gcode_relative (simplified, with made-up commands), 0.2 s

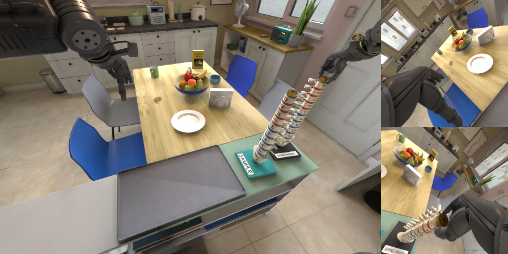R 577 -567 408, 0 0 -100, 98 -20 0, 18, tips 12 18 104, 12 61 105, 6 36 62, -9 34 55, -18 34 49. L 555 119 435, 0 0 -100, -100 0 0, 81, tips 13 10 103, 18 -89 104, 3 -90 105, -11 -90 102, -24 -88 86. Base. Head -8 44. Camera 135 -13 662, 71 -10 -70, -14 -99 0

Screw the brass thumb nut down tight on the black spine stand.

T1 G91 G1 X0.1 Y-0.2 Z1.4 A-0.1 B-0.2 C-1.6 S13.5
T1 M100 (thumb) -0.2 3.0 0.0
T1 M100 (index) 0.2 -3.6 0.0
T1 M100 (little) -0.2 -1.0 0.9
